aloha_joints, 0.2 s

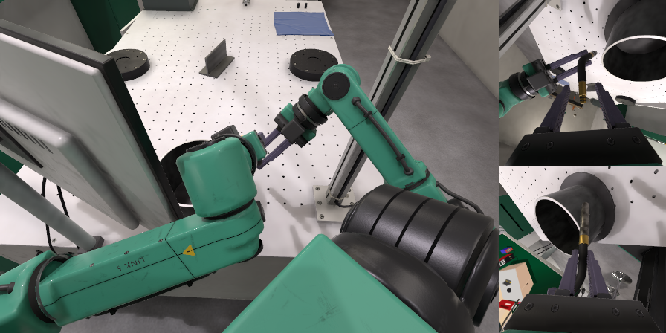R joints -24 43 42 129 93 -95 -99, 365 -312 226, 32 58 -75, -83 -21 -52, 17. L joints 70 -6 -89 112 26 -78 99, 354 -270 316, 49 -61 -63, 43 79 -43, 50. Torso joints 739. Camera 108 -54 664, 46 -42 -79, -67 -74 0
[1.220, -0.096, -1.548, 1.959, 0.458, -1.354, 1.733, 0.63, -0.423, 0.743, 0.741, 2.243, 1.619, -1.659, -1.735, 0.21, 0.739]

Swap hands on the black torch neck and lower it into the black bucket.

[1.216, -0.091, -1.553, 1.965, 0.445, -1.351, 1.738, 0.12, -0.423, 0.742, 0.744, 2.244, 1.622, -1.660, -1.734, 0.00, 0.739]
